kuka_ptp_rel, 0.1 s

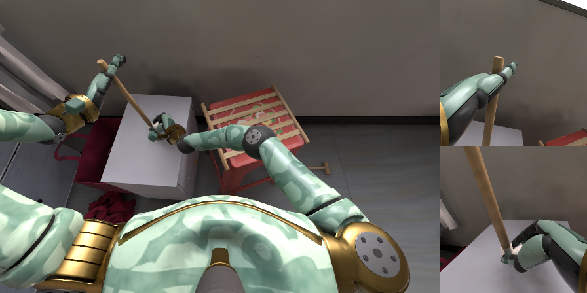R joints 78 -22 55 59 8 35 -5, 426 238 429, 7 82 -57, 100 -8 0, 5, tips 13 27 104, 13 52 105, 5 37 53. L joints 156 28 -26 124 -72 56 83, 433 213 622, 38 -82 -44, -92 -34 -16, 29, tips 58 -80 66, 22 -117 86, 3 -125 89. Torso joints 247. Head 0 66. Camera 114 3 965, 40 0 -92, 0 -100 0

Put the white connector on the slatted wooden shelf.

R: GRIP(0.0)
L: GRIP(9.7)
L: SET_thumb({thumb_x 0.4, thumb_y 1.7, thumb_z 1.7})
L: SET_index({index_x -1.4, index_y 17.4, index_z 3.9})
L: SET_middle({middle_x 0.0, middle_y 15.7, middle_z 6.1})
